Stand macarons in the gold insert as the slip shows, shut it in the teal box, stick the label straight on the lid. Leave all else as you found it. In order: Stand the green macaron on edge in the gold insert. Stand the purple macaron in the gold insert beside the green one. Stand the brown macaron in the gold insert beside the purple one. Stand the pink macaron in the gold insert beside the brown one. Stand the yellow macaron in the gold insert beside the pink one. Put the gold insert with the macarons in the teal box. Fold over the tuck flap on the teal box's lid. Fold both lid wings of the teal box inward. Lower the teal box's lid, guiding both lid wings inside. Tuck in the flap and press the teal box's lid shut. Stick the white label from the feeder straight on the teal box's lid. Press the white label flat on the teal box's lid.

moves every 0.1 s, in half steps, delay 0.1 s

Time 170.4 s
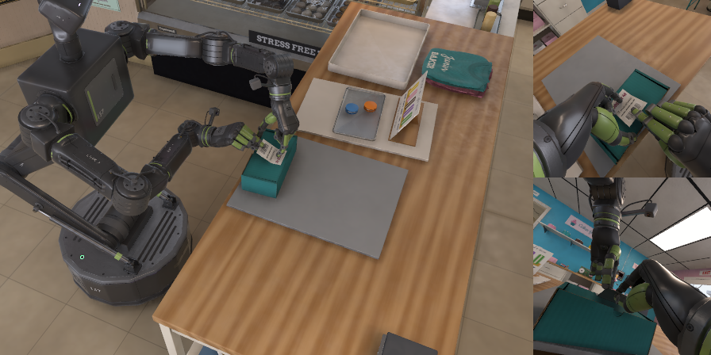C548 R498754506587539471533409475000t515536624i517551626m506545562r490543556l478542551e416750457 L505755508459591494436476573047t515496624i515412626m507456574r490460566l479461560e465728585

Rt500491500i499508499r500498506l501498505
Rt501494500r500499504
R496498500m500500502l500500502
Rm500500502r500500502l500500502 Li499489498
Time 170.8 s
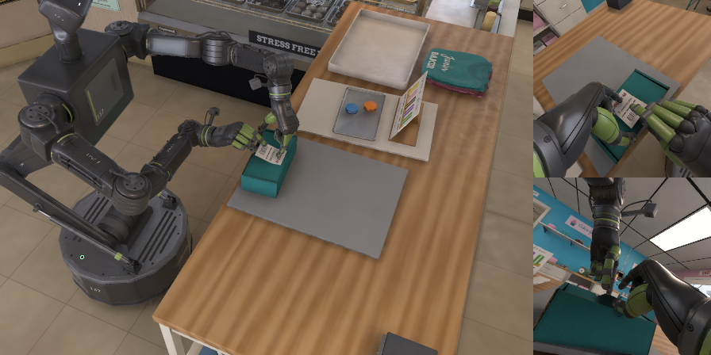C548 R498754506587539471533409475012t514526624i516563625m507544568r490540561l479539555e416750457 L505755508459591494436476573047t515496624i515412626m507456574r490460566l479461560e465728586

R496498502m500500502r500500502
Rt501502500m500500502r500500502
Rm500500502r500500502l500500502 Li498488498
R496498502t501503500m500500502r500500502
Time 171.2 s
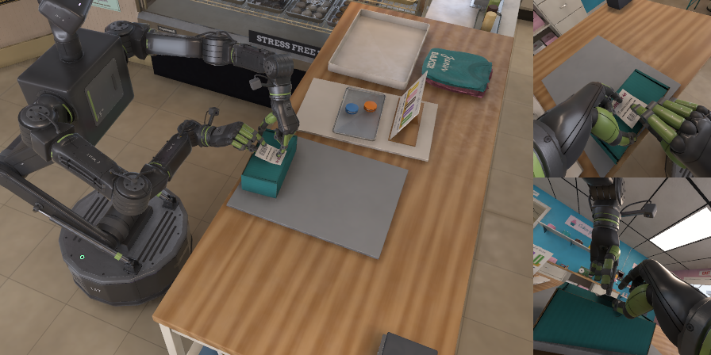C548 R498754506587539471533409475013t515525624i516563625m507544571r490540564l478539557e416750457 L505755508459591494436476573047t515496624i515412626m507456574r490460566l479461560e465728586

Rt501503500m500500502r500500502
Rt501503500m500500502l501500501 L500512502504500502500
Rt501503500 Li498488498
R496498500m500500501
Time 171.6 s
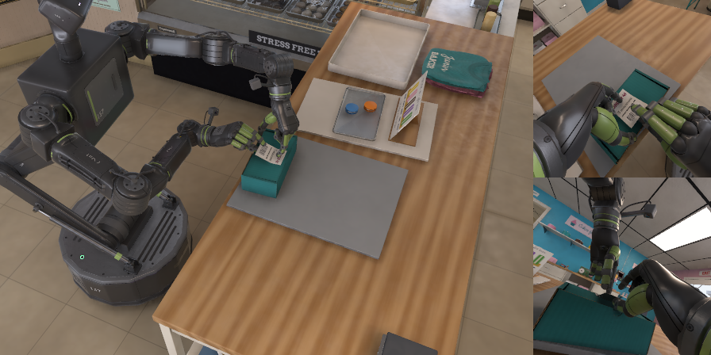C548 R498754506587539471533409475010t515528624i516563625m507544573r490540566l479539559e416750457 L505755508459591494436476573047t515496624i515412626m507456574r490460566l479461560e465728586

hold
Rt500502500 Li498487497
Rt499502500
hold
